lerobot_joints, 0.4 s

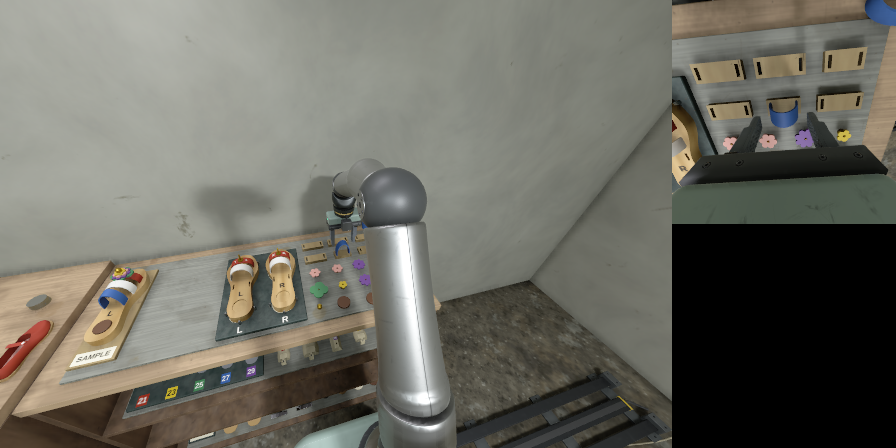R joints 4 32 0 87 0 61 -5, 607 -41 86, 0 0 -100, 1 -100 0, 65. Torso joints 463. Base. Camera 17 129 624, 77 -19 -60, -24 -97 0
{"j1.pos": 4.1, "j2.pos": 32.3, "j3.pos": -0.2, "j4.pos": 86.5, "j5.pos": 0.2, "j6.pos": 61.1, "j7.pos": -5.0, "grip.pos": 59, "t1.pos": 463.0, "forward.pos": 0.0, "left.pos": 0.0, "turn_left.pos": 0.0}

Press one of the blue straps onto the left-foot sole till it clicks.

{"j1.pos": 4.1, "j2.pos": 34.9, "j3.pos": -0.2, "j4.pos": 89.0, "j5.pos": 0.2, "j6.pos": 56.0, "j7.pos": -5.0, "grip.pos": 59, "t1.pos": 463.0, "forward.pos": 0.0, "left.pos": 0.0, "turn_left.pos": 0.0}
